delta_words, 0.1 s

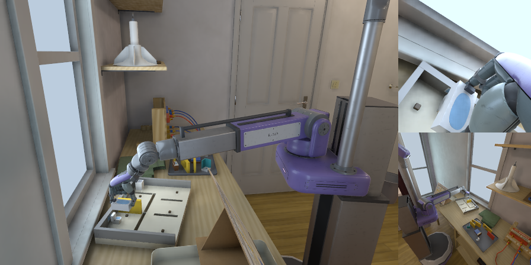R -285 538 813, 1 100 1, -99 1 17, 40, tips 14 5 122, 15 87 123, 7 33 79, -8 30 71, -17 31 64. Base. Camera 1471, 0 30 95, 100 -1 0

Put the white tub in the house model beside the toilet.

R left 10 down 1 near 32 ccw 3 tipleft 1 close 15t500505500i500497501m500500500r500500499l501500500 B500500500
